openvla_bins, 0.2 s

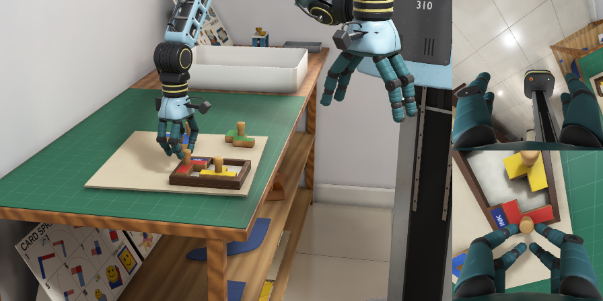R -113 -1 1619, 3 95 32, -50 29 -82, 24, tips 19 -21 130, 19 19 130, -19 10 131, -19 -9 131. L 222 -74 1078, 2 94 34, -72 -23 66, 112, tips 19 66 131, 19 -66 131, -19 -66 131, -19 66 131. Base. Camera 624, -1 -94 -34

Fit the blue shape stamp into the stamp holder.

128 128 128 128 128 128 56 128 127 128 128 131 128 128 136 128 128 120 128 128 128 128 128 128 128 255 128 128 128 128 128 128 128 128 128 128 128 128 128 128 128
